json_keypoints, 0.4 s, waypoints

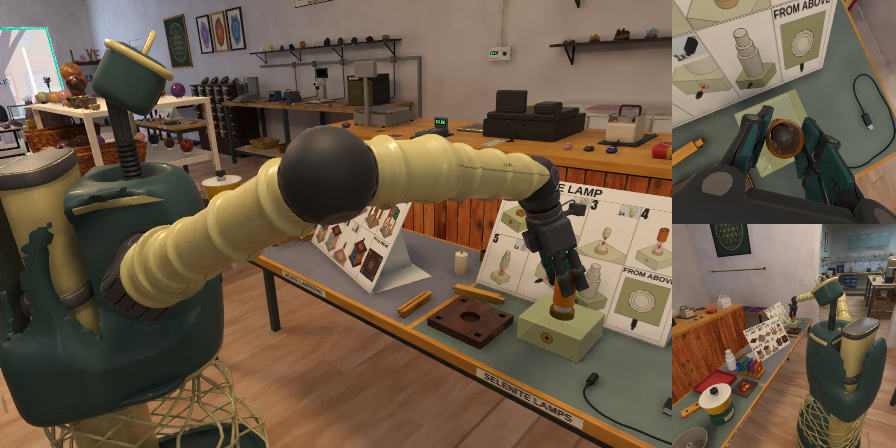R 882 -404 137, 36 -9 -93, -22 -97 1, 39. Base. Camera 253 -1075 593, 22 91 -35, 96 -26 -7
{"arm": {"points": [839.1, -392.7, 249.0, 888.5, -375.0, 137.2, 875.4, -432.3, 137.8]}, "base": [0.0, 0.0, 0.000]}

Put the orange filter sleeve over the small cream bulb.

{"arm": {"points": [837.9, -392.3, 239.0, 887.3, -378.2, 127.6, 876.4, -427.7, 128.0]}}
